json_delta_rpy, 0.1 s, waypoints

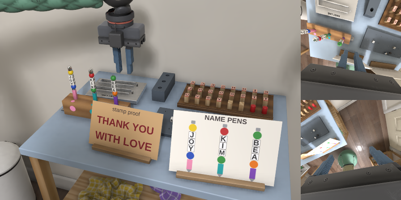R 718 -255 328, 0 0 -100, 0 -100 0, 110. L 742 274 185, 0 0 -100, 26 -97 0, 20. Camera 154 -184 553, 71 46 -54, 52 -85 -3

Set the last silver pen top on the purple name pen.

{"right": {"position": {"x": 0.0, "y": -0.4, "z": -0.4}, "rotation": {"roll": 0.0, "pitch": -0.1, "yaw": 0.0}}, "left": {"position": {"x": 5.1, "y": -35.5, "z": -14.5}, "rotation": {"roll": -0.4, "pitch": 0.1, "yaw": 13.2}}}
